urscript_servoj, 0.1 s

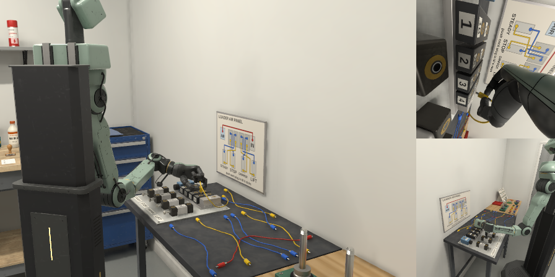R joints 8 10 95 -71 -84 1, 503 -304 80, -54 -73 -41, 79 -62 6, 0, tips 25 42 128, 24 68 131, 8 54 75, -13 52 67. Torso joints 668. Base. Camera -1187 -768 651, 95 24 -19, 25 -97 0
servoj([0.1456, 0.1819, 1.6496, -1.2390, -1.4726, 0.0100])
rq_move(254)
set_thumb([0.025, 0.042, 0.128])
set_index([0.024, 0.068, 0.131])
set_middle([0.008, 0.054, 0.075])
set_ring([-0.013, 0.052, 0.067])
set_torso([0.668])
set_base([0.000, 0.000, 0.0000])

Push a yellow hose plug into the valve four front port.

servoj([0.1321, 0.2340, 1.5245, -1.3058, -1.5291, -0.0404])
set_thumb([0.026, 0.050, 0.125])
set_index([0.025, 0.062, 0.128])
set_middle([0.008, 0.054, 0.076])
set_base([0.000, 0.000, 0.0003])
